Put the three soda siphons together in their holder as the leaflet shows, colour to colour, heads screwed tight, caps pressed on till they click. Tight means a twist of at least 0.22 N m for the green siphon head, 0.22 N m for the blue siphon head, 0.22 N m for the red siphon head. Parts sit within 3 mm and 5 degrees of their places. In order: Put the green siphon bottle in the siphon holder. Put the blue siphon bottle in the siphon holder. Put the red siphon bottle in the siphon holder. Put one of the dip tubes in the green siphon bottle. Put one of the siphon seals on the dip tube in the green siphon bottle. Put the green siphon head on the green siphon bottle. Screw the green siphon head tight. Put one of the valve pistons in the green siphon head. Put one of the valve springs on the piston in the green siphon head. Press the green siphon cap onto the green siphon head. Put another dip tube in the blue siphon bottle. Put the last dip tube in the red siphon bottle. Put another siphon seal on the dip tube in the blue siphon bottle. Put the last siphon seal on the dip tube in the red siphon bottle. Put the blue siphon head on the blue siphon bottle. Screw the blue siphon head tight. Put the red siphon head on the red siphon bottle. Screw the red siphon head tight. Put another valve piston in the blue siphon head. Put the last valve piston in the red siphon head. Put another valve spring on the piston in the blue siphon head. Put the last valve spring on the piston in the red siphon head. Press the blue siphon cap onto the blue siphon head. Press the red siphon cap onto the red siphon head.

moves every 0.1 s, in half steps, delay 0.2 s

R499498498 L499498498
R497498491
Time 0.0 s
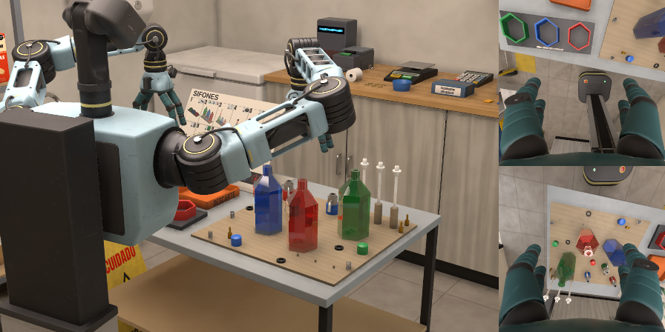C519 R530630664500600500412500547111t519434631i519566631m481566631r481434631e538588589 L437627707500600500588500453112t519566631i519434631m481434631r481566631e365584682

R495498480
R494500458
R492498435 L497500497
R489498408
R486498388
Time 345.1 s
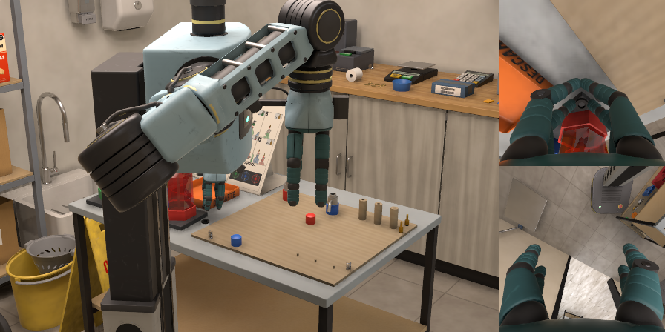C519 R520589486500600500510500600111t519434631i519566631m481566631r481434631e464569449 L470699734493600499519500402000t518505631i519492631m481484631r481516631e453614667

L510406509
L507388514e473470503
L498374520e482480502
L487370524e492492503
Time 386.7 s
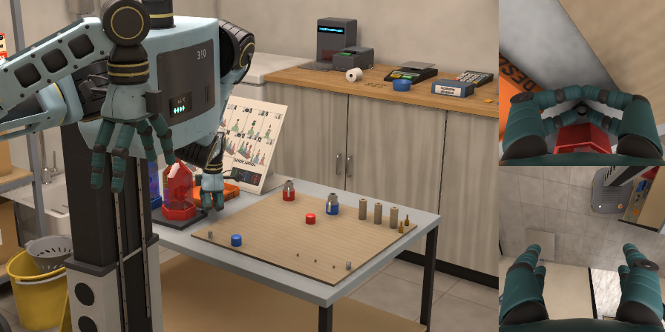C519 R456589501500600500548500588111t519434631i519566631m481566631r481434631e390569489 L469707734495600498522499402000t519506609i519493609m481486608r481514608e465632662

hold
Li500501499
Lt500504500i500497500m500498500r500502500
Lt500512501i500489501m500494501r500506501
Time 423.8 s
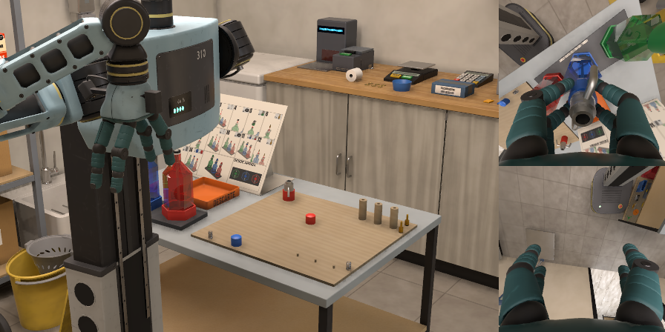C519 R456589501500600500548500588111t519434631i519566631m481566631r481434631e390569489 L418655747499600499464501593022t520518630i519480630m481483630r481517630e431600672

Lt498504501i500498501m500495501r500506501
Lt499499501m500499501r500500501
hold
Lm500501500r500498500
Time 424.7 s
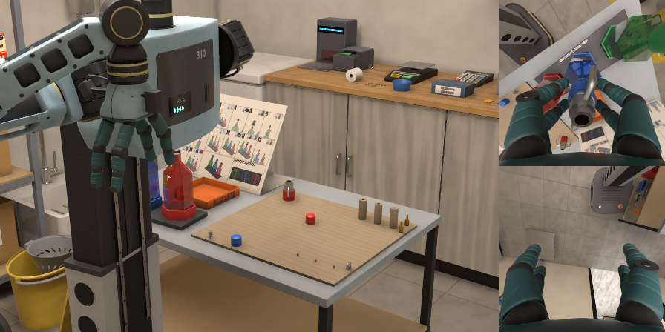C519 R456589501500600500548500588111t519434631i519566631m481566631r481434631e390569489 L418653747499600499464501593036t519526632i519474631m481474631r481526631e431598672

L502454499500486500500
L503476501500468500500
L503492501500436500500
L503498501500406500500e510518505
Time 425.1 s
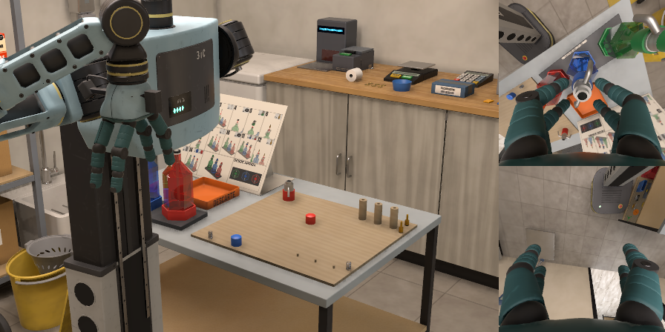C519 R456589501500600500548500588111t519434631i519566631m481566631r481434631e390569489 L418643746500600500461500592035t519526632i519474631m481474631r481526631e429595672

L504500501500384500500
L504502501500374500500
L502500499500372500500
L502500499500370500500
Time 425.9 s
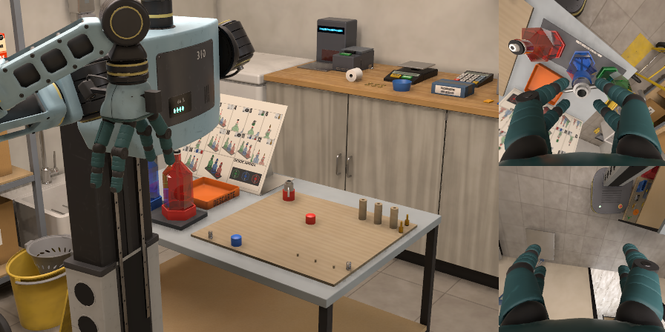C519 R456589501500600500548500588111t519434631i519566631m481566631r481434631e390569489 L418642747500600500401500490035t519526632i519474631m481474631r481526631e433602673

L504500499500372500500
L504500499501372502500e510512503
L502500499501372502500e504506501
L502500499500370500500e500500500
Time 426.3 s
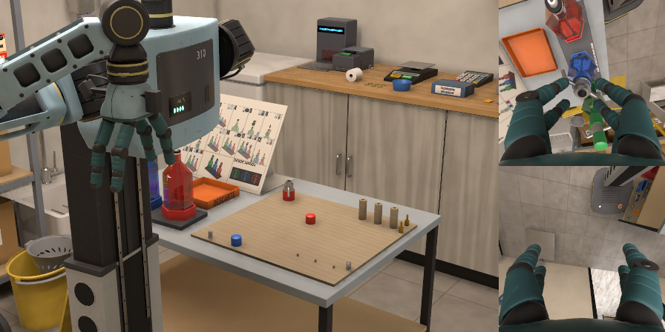C519 R456589501500600500548500588111t519434631i519566631m481566631r481434631e390569489 L418642747500600500434500425035t519526632i519474631m481474631r481526631e436605675

L502500499500370500500e500500500
L503500501500374500500e500500500
L503500501500394500500
L503502501500422500500e499500498
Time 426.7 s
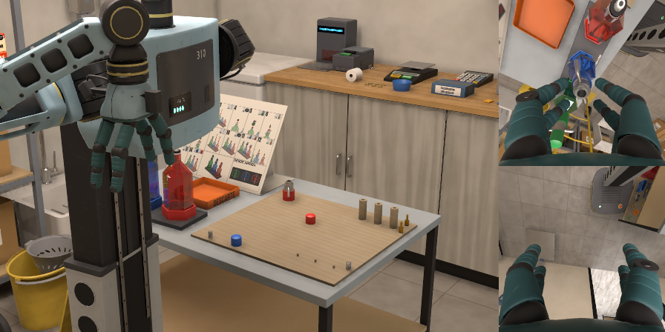C519 R456589501500600500548500588111t519434631i519566631m481566631r481434631e390569489 L418643747500600500502500400035t519526632i519474631m481474631r481526631e436605675

L502512499500454500500e495498493
L502526499e497500491
L502544499e501508491
L504556499
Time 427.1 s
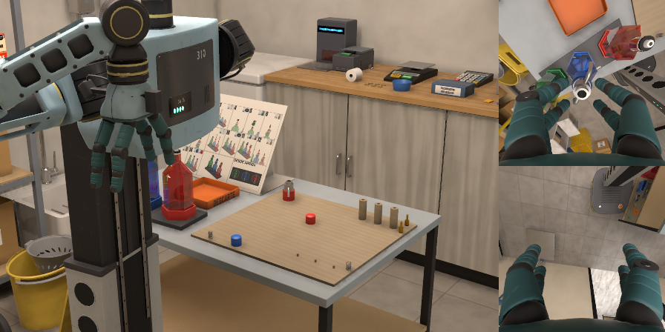C519 R456589501500600500548500588111t519434631i519566631m481566631r481434631e390569489 L418643747500600500543500410035t519526632i519474631m481474631r481526631e436605675

L502554499
L502540499
L503522501
hold
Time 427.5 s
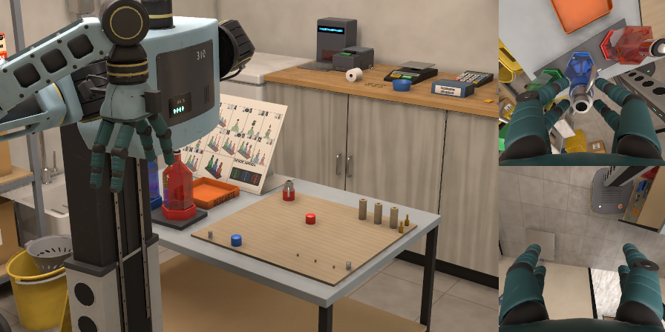C519 R456589501500600500548500588111t519434631i519566631m481566631r481434631e390569489 L418652747500600499546499411035t519526632i519474631m481474631r481526631e437607673

hold
hold
L502500499t500494500i500505500m500505500r500495500
Li500506500
Lt500494500m500505500r500495500
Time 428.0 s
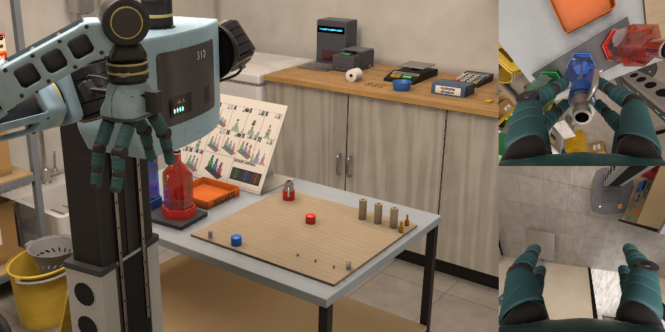C519 R456589501500600500548500588111t519434631i519566631m481566631r481434631e390569489 L418654747500600500546500411035t519526632i519474631m481474631r481526631e437607673

Lt500494500i500506500m500505500r500495500
Lt500494500i500506500m500505500r500495500
Lt500494500i500506500m500505500r500495500
Lt500499499i500501500m500505500r500495500
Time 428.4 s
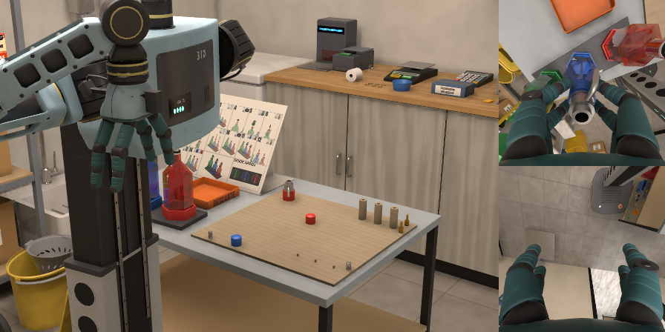C519 R456589501500600500548500588111t519434631i519566631m481566631r481434631e390569489 L418654747500600500546500411020t519518632i519481631m481480631r481520631e437607673

Lt500497499i500503499m500501500r500499500
Lt500486494i500520492m500518493r500483493
Lt500476489i500534482m500531483r500469483
Lt500476487i500535479m500534480r500466480
L502500499500514500500m500532481r500468481
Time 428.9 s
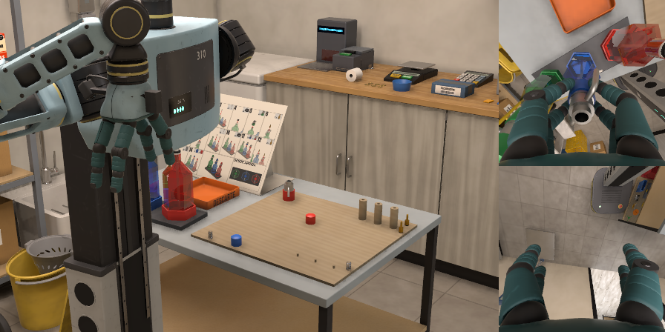C519 R456589501500600500548500588111t519434631i519566631m481566631r481434631e390569489 L418654747500600500546500411013t519514631i519484631m481484631r481516631e437607673

L502500499500532500500t499479489m500531482
L502500499500564500500r500468481
L502500499500592500500
L502500499500614500500t499479489i500535478m500533480r500466479
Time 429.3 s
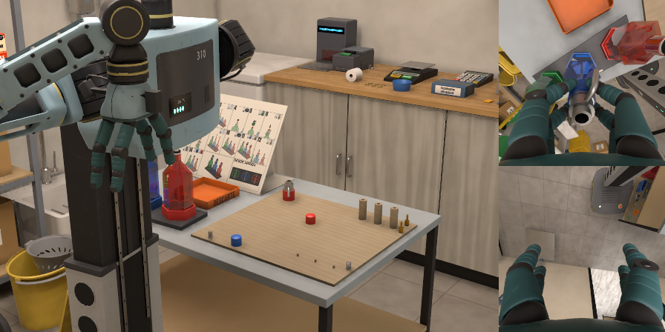C519 R456589501500600500548500588111t519434631i519566631m481566631r481434631e390569489 L418654747500600500536500407010t520512630i519486631m481486630r481515630e436607673

L502500499500624500500t499476486i500538473m500536475r500462474
L502500499500626500500t498473484i500541469m500539471r500459470
L502500499500626500500t498472483i500543467m500541469r500458468e490486497
L502500499500626500500i500542467e498496501
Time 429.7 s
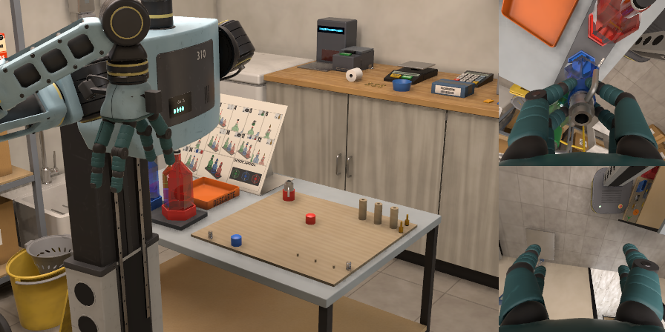C519 R456589501500600500548500588111t519434631i519566631m481566631r481434631e390569489 L418655747500600500474500404009t520511630i519486631m481486630r481515630e433603672

L503500501500626500500
L503500501500628500500e503504503
L503500501500628500500
L504500501498628501500e503504503
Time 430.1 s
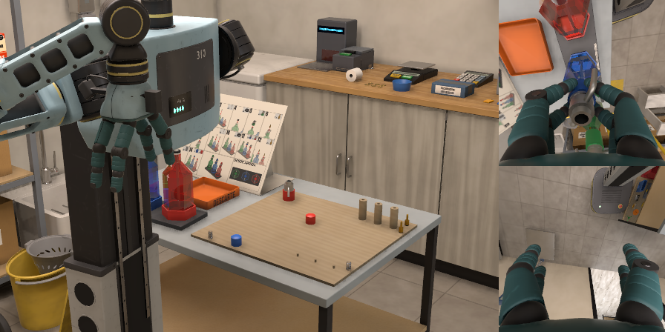C519 R456589501500600500548500588111t519434631i519566631m481566631r481434631e390569489 L418655747500600500416500445007t520510629i519487630m481486630r481515630e433602672

L504500499498626501500e503502501
L504500499500626500500
L504500499500626500500e503504501
L504500499500626500500
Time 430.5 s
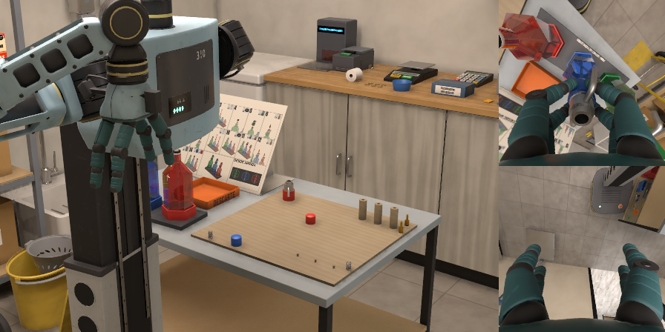C519 R456589501500600500548500588111t519434631i519566631m481566631r481434631e390569489 L418655747500600500401500515007t520510629i519487630m481486630r481515630e433603672

L504500499500624500500t498474484i501541468m501540470r501458468
L502500499500604500500
L502498499500578500500
L502498499500546500500t496474484i501541467m501537471r501459468
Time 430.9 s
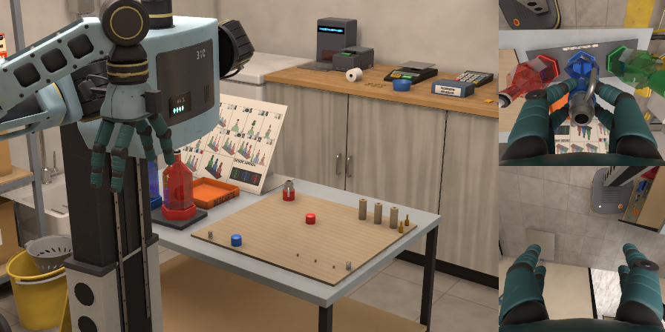C519 R456589501500600500548500588111t519434631i519566631m481566631r481434631e390569489 L418655747500600500429500571007t521510629i519487630m481488629r481514630e433602672

Lt496476486i501540470m501535474r501461471
Lt496481490i501534478m501529481r501467479
Lt496482491i501532480m502527483r501469481
Li502532480m502527483r502469481
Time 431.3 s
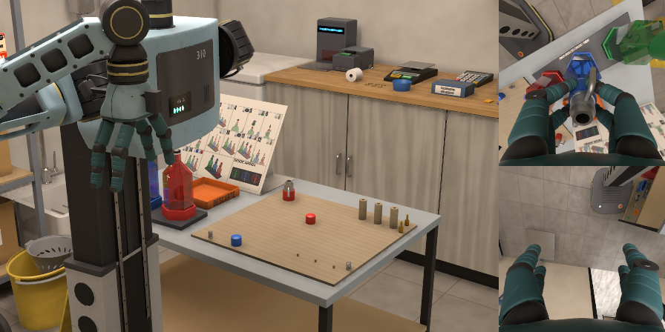C519 R456589501500600500548500588111t519434631i519566631m481566631r481434631e390569489 L418655747500600500459500591008t521511629i519487630m481489629r481514630e431600671

Li502532480m502527483r502468480
Lt499489496i501519491m501516492r501481491
Lt500499499i500502499m500502499r500498499
Lt500502500i500498500m500498500r500502500
Lt499504500i500497500m500497500r500504500
Lt499510500i500492500m500491500r500509500
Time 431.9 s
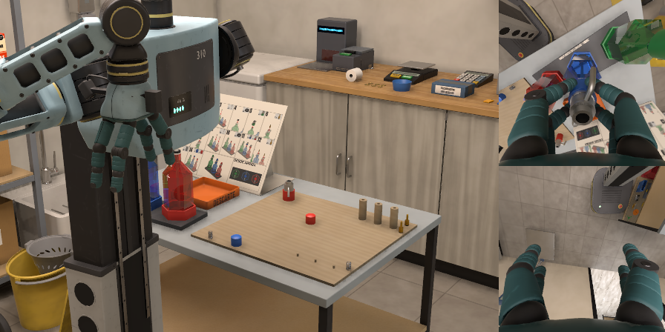C519 R456589501500600500548500588111t519434631i519566631m481566631r481434631e390569489 L418655747500600500459500591010t521511630i519485631m481487630r481515630e431600671

Lt498514501i500489500m500487501r500512501
Lt497514501m500486501r500513501
Lt498506501i500496500m500493501r500505500
Lt499501500m500498500r500499500
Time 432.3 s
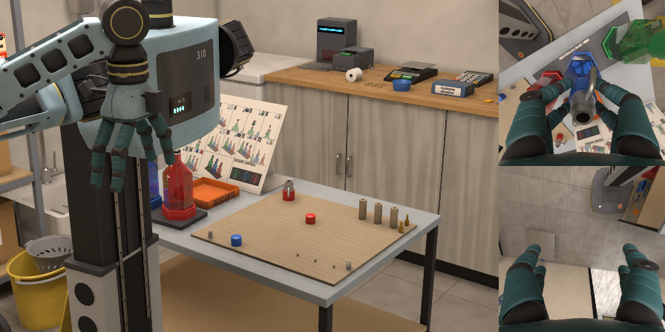C519 R456589501500600500548500588111t519434631i519566631m481566631r481434631e390569489 L418655747500600500459500591031t520524630i519476631m481478630r481525631e431600671

Lt500498500m500501500r500497500
L503488501r500498500e503502501
L503462501
L503440501
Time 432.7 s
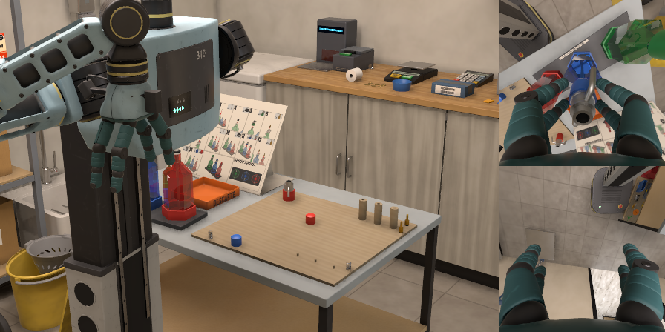C519 R456589501500600500548500588111t519434631i519566631m481566631r481434631e390569489 L418655747500600500459500591037t519527631i519474631m481473631r481526631e431600671

L502434499
L502444499500494500500
L502466499498480501500
L504486499498452501500
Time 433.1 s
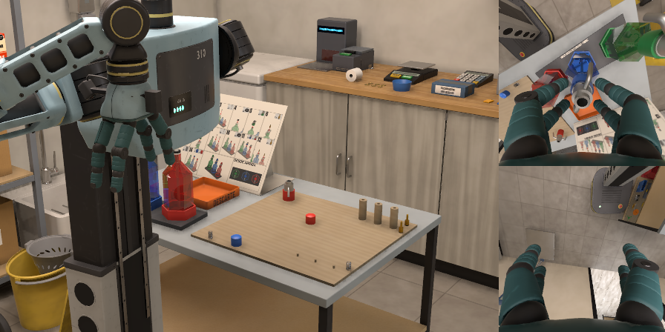C519 R456589501500600500548500588111t519434631i519566631m481566631r481434631e390569489 L418647747500600500459500591036t519526631i519474631m481474631r481526631e430598672

L504496501500418500500
L503500501500390500500e513522506
L503500501500374500500
L503500501500368500500
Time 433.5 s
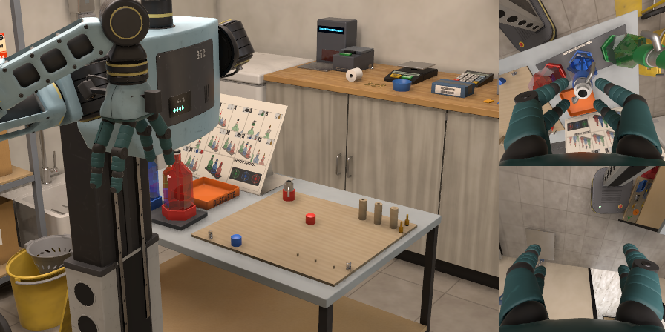C519 R456589501500600500548500588111t519434631i519566631m481566631r481434631e390569489 L418643747500600500433500574036t519526631i519474631m481474631r481526631e431598672

L504500501498368501500
L504500499498368501500e520522510
L502500499498366501500
L503500501500366500500
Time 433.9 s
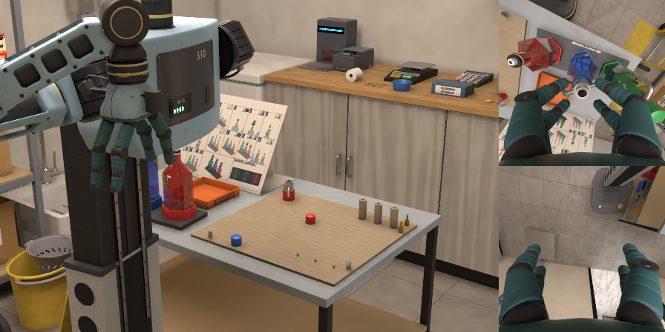C519 R456589501500600500548500588111t519434631i519566631m481566631r481434631e390569489 L418643747500600500400500509036t519526631i519474631m481474631r481526631e433602673

L502502499500366500500e510514505
L503500501501368502500
L502500499501368502500e500502500
L504498499500368500500
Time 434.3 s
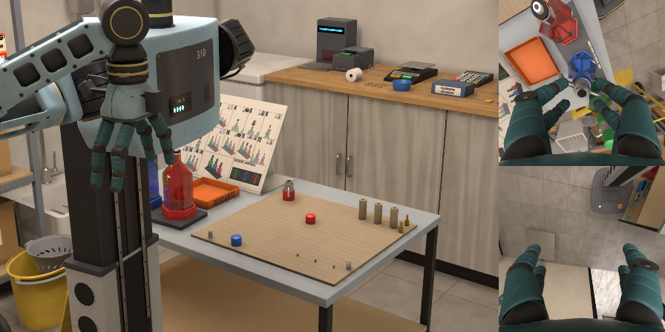C519 R456589501500600500548500588111t519434631i519566631m481566631r481434631e390569489 L418643747501600500422500437036t519526631i519474631m481474631r481526631e436605674

L502500499500366500500e497496499
L502500499500366500500
L502500499500366500500e495496498
L504500499500368500500
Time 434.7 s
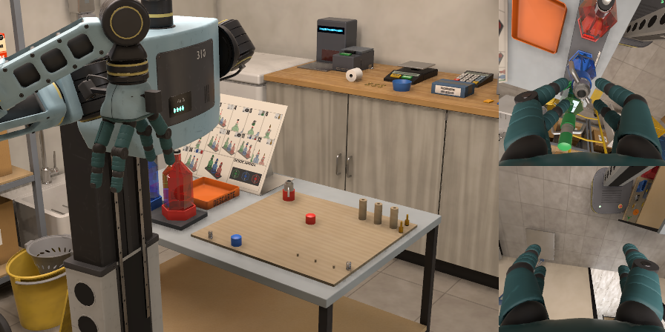C519 R456589501500600500548500588111t519434631i519566631m481566631r481434631e390569489 L418643747500600500488500401036t519526631i519474631m481474631r481526631e436605675

L502500499500368500500e497498499
L503500501500366500500e497498499
L503500501500366500500
L502498499500366500500e497498499
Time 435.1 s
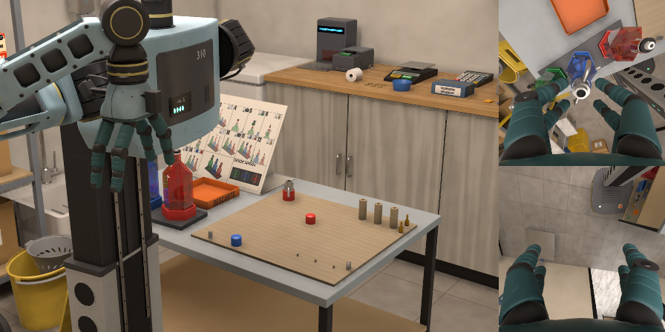C519 R456589501500600500548500588111t519434631i519566631m481566631r481434631e390569489 L418643747500600500552500415036t519526631i519474631m481474631r481526631e436605675

L504498499500368500500
L502498499501368502500e495494498
L504500501501366502500
L502500499501366502500e495496498
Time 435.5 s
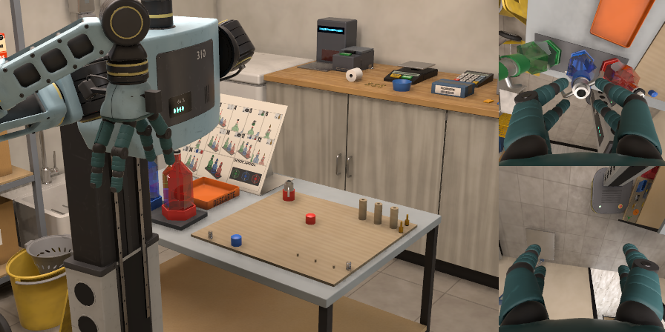C519 R456589501500600500548500588111t519434631i519566631m481566631r481434631e390569489 L418643747500600500597500475036t519526631i519474631m481474631r481526631e436605675

L502500499500366500500
L502500499500368500500e497498499
L503500501500368500500
L503500501500380500500
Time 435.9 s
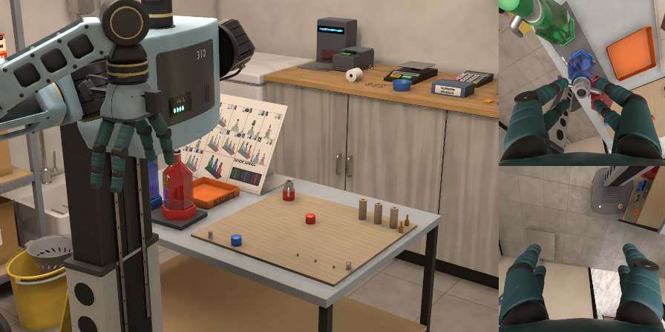C519 R456589501500600500548500588111t519434631i519566631m481566631r481434631e390569489 L418643747500600500582500557036t519526631i519474631m481474631r481526631e436606675

L503500501500404500500
L504506501500436500500
L504518499500466500500
L504536499
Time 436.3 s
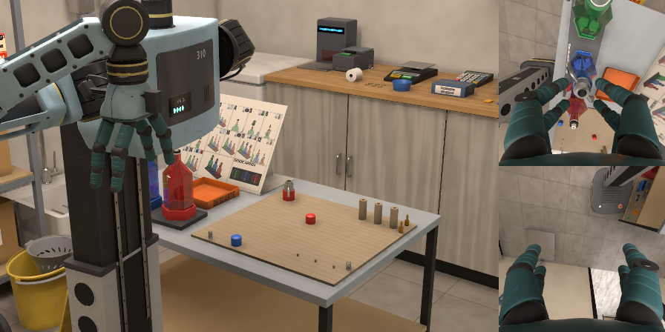C519 R456589501500600500548500588111t519434631i519566631m481566631r481434631e390569489 L418643747500600500530500595036t519526631i519474631m481474631r481526631e438607676

L502552499
L502558499
L502548499
L502532499
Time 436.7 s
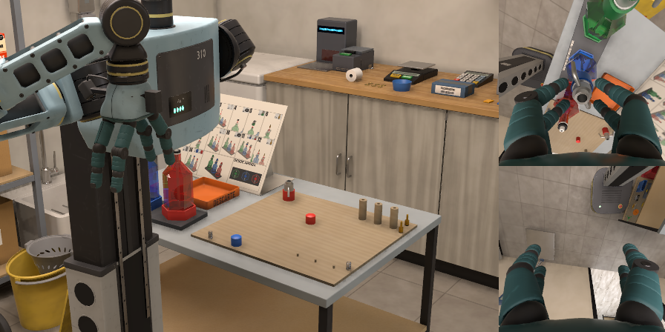C519 R456589501500600500548500588111t519434631i519566631m481566631r481434631e390569489 L418649747501600500520500598036t519526631i519474631m481474631r481526631e440609675

hold
hold
hold
hold
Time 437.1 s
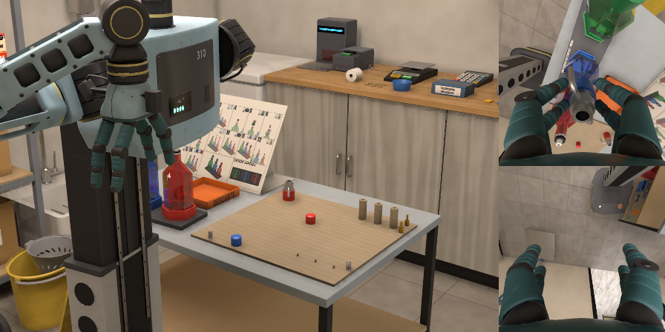C519 R456589501500600500548500588111t519434631i519566631m481566631r481434631e390569489 L418654747501600500521500598036t519526631i519474631m481474631r481526631e440611674

Lt500495500i500505500m500504500r500495500
hold
Lm500504500r500495500
Lt500495500i500505500m500504500r500495500
Li500504500m500504500r500495500
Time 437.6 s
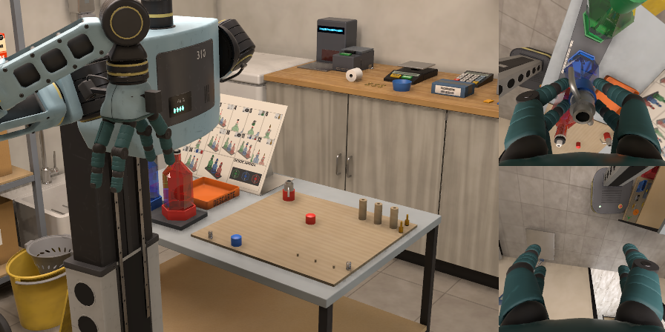C519 R456589501500600500548500588111t519434631i519566631m481566631r481434631e390569489 L418654747500600500521500598028t519522631i519477631m481477631r481522631e440611674

Lt500496500i500504500m500504500r500495500
Lt500501500i500504500m500504500r500495500
Lt500501500i500505500m500504500r500495500
Li500499500m500504500r500501500
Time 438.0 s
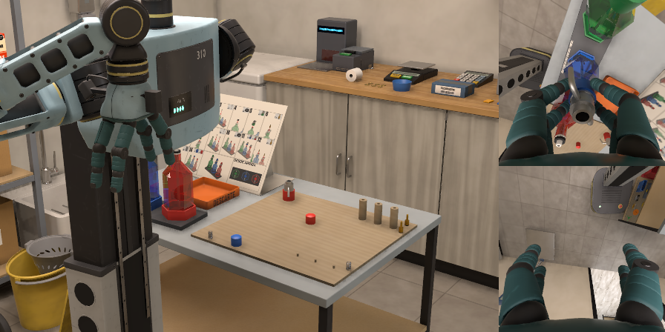C519 R456589501500600500548500588111t519434631i519566631m481566631r481434631e390569489 L418654747500600500521500598021t519518631i519481631m481481631r481518631e440611674

Li500499500m500504500
Lt500489496i500517493m500515494r500482493
Lt500477490i500534482m500531483r500465481
L503500501t500477489i500534481m500532481r500465480
hold
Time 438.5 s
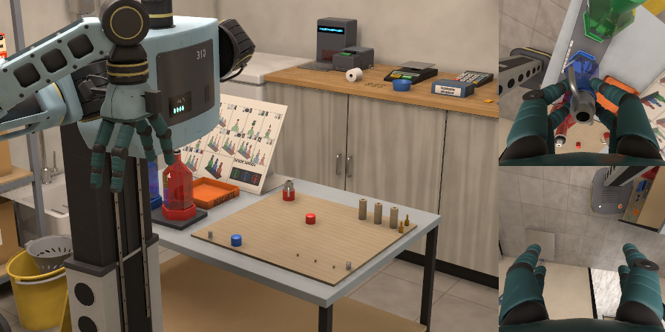C519 R456589501500600500548500588111t519434631i519566631m481566631r481434631e390569489 L418655747500600500521500598016t519517630i519485630m481487630r481514631e440611674

L502498499500508500500t499481491r500469481
L502500499500522500500m500529482
L502500499501550502500
L502500499501586502500
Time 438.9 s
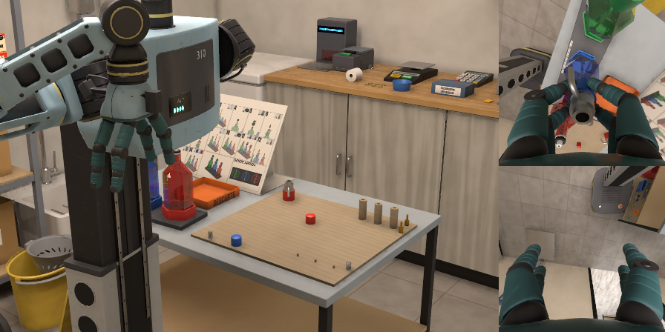C519 R456589501500600500548500588111t519434631i519566631m481566631r481434631e390569489 L418655747501600500525500597013t520514629i519486630m481488630r481513630e440610674

L503500501500616500500
L503500501500634500500t498479489i500535477m500532478r500465476
L503500501500640500500t498476487i500539473m500536475r500462472
L503500501500642500500t498474485i500542469m500539471r500459468
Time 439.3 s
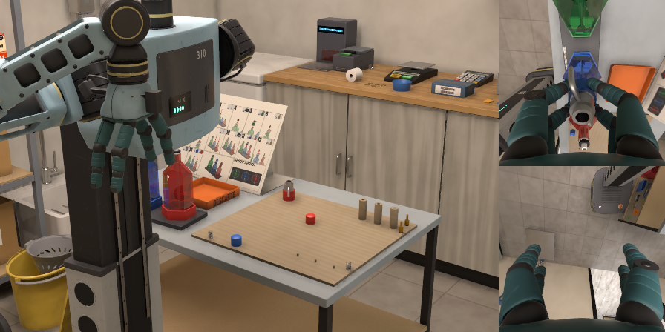C519 R456589501500600500548500588111t519434631i519566631m481566631r481434631e390569489 L418655747500600500573500568012t520514629i519486630m481488630r481513630e437608673

L503500501500642500500m500538470
L502500499500642500500i500541469
L504500501499642498500e488484496
L504500499499642498500e493492498
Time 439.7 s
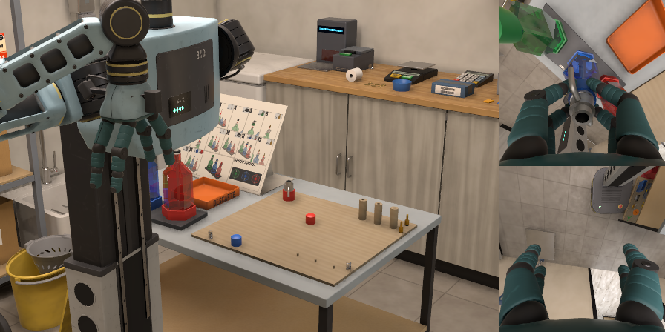C519 R456589501500600500548500588111t519434631i519566631m481566631r481434631e390569489 L418655747499600500600501494011t520513629i519486630m481489629r481512630e434604672

L504500501499642498500e500500500
L504500499500642500500e500502500
L504500501500642500500
L504500499500642500500e500500500
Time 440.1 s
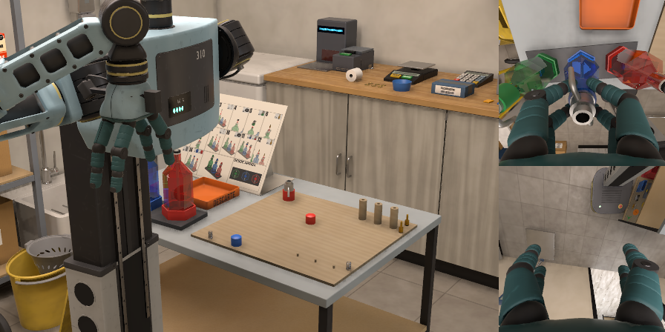C519 R456589501500600500548500588111t519434631i519566631m481566631r481434631e390569489 L418655747500600500564500423011t520513629i519486630m481489629r481512630e433603672

L503500501499642498500e501498502
L502500499499642498500e505506502
L502500499500642500500
L504500499500642500500e503504501
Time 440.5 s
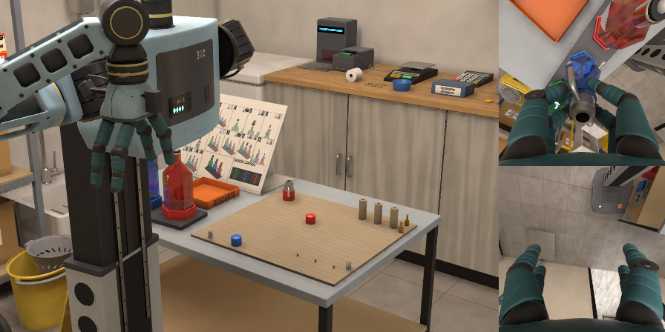C519 R456589501500600500548500588111t519434631i519566631m481566631r481434631e390569489 L418655747500600500487500401011t520513629i519486630m481489629r481512630e433603672

L504500499500642500500
L504500499498642501500e504504505
L502500499498642501500
L502500499498642501500e503502503
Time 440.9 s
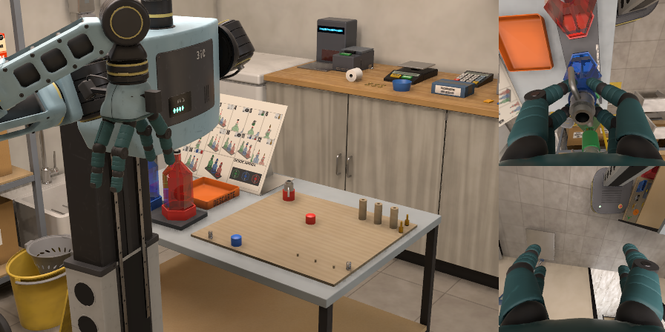C519 R456589501500600500548500588111t519434631i519566631m481566631r481434631e390569489 L418655747500600500419500441011t520513629i519486630m481489629r481512630e433603672

L502500499500642500500e500500500
L504500499500642500500e504506501
L502500499500642500500e500500500
L502500499500642500500
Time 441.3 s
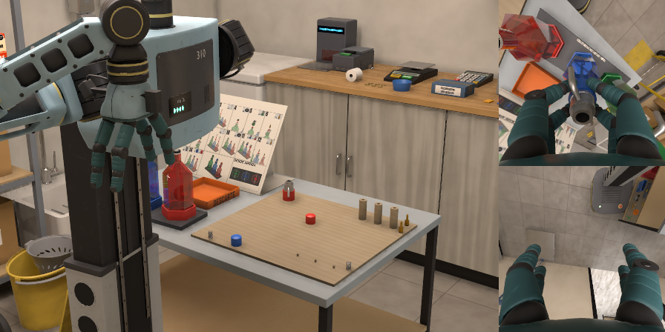C519 R456589501500600500548500588111t519434631i519566631m481566631r481434631e390569489 L418655747500600500402500519011t520513629i519486630m481489629r481512630e433603672

L502500499500630500500
L501500497500602500500
L501500497500566500500
L502500499501534502500
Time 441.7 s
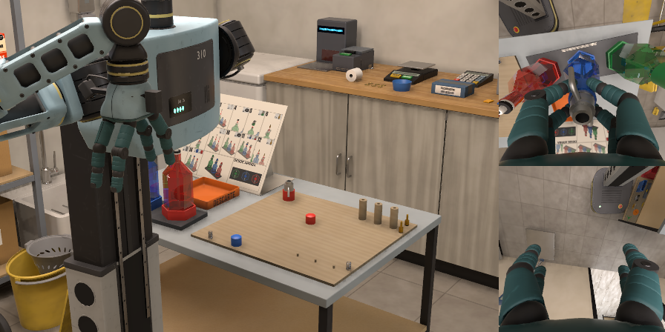C519 R456589501500600500548500588111t519434631i519566631m481566631r481434631e390569489 L418655747500600500441500581011t520513629i519486630m481489629r481512630e432601672

hold
hold
Lt498476487i500539472m500536474r500461471
Lt498481491i500533480m500529482r500467479
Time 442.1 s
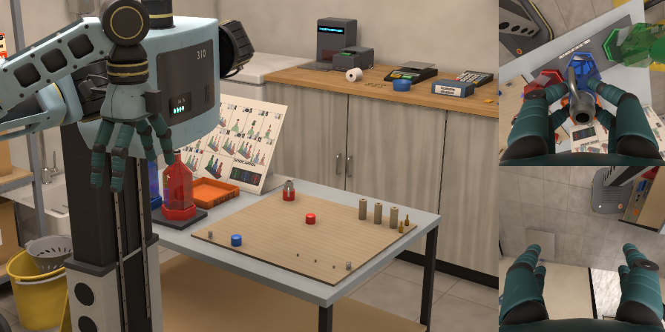C519 R456589501500600500548500588111t519434631i519566631m481566631r481434631e390569489 L418655747500600500454500589012t521514629i519486630m481488629r481513630e431600671

Lt499483492i500530482m500527484r500470482
Lt499488495i500523488m500520489r500477487
Lt499501500i500505497m500503498r500495497
Lt498511502i500491501m500488502r500511501
Lt498512502i500488501m500485502r500513501
L502500499t499512502i500487501m500484502r500514501
Lt499505501m500490501
Lt500501500i500497500m500497500r500503500
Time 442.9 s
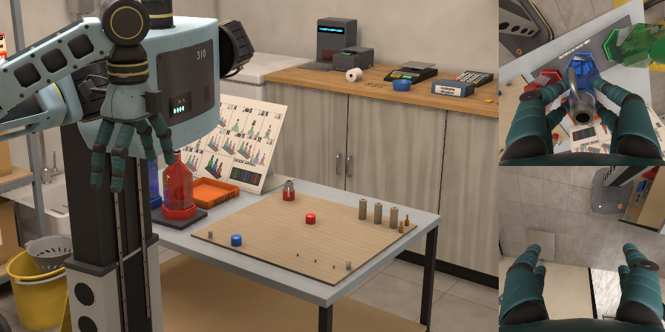C519 R456589501500600500548500588111t519434631i519566631m481566631r481434631e390569489 L418656747500600500454500589033t519526631i519476631m481476631r481524631e431600671

L502496499t500499500i500501500m500501500r500499500
L502474499
L503450501e494488502
L503434501e492484503
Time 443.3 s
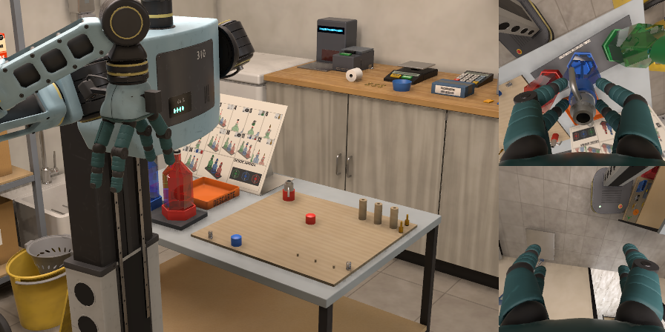C519 R456589501500600500548500588111t519434631i519566631m481566631r481434631e390569489 L418655746500600500454500589038t519527631i519473631m481473631r481527631e431600671

L503436501500498500500
L502456499500486500500
L502476499499468498500
L502492499499434498500
